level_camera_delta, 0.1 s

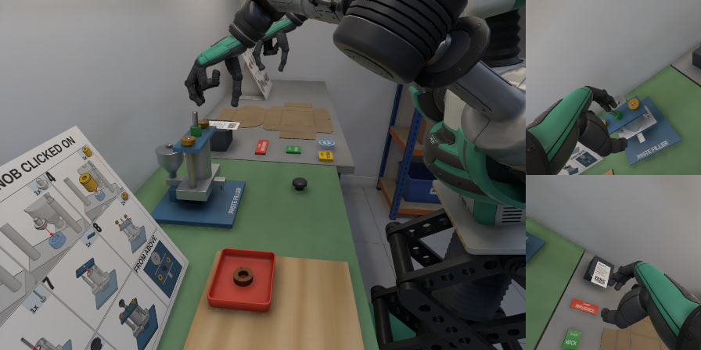R 27 142 983, -1 100 0, -96 -1 27, 42, tips 15 18 124, 24 76 126, 6 75 125, -10 40 66, -21 39 60. L -95 169 682, -2 100 1, 99 2 -11, 59, tips 15 -10 124, 24 -84 125, 6 -84 125, -10 -41 61, -22 -40 55. Base. Camera 422, 1 46 89, 100 -2 0

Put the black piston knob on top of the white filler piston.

R500500500t500500500i500500500m500500500r500500500l500500500 L549513516500500499510t500505500i500495500m500496500r500501505l501501503 B500500500
